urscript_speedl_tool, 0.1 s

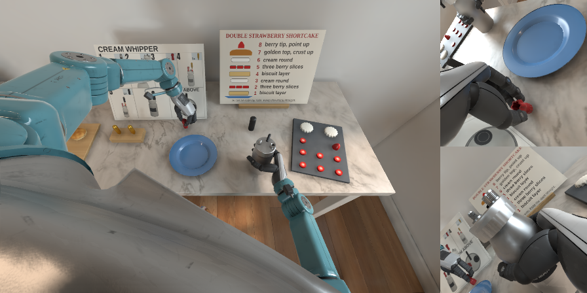R 118 553 333, -85 4 52, 52 0 85, 33, tips 15 20 122, 21 74 123, 4 64 123. L -150 593 514, -19 98 10, -87 -21 45, 12, tips 14 -30 125, 25 -57 126, 6 -57 125. Base. Head 30 57. Camera 637, 0 84 54, 100 0 0

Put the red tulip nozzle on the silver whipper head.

speedl(in_tool([0.000, 0.000, 0.000, 0.00, 0.00, 0.00]), a=5) # right
rq_move(205) # right
set_thumb([0.000, 0.000, 0.000]) # right
set_index([0.000, 0.000, 0.000]) # right
set_middle([0.000, 0.000, 0.000]) # right
speedl(in_tool([0.011, -0.079, -0.144, 0.00, 0.17, -0.76]), a=5) # left
rq_move(255) # left
set_thumb([0.000, 0.000, 0.000]) # left
set_index([0.000, 0.000, 0.000]) # left
set_middle([0.000, 0.000, 0.000]) # left
set_base([0.000, 0.000, 0.00])
set_head([0.00, 0.00])
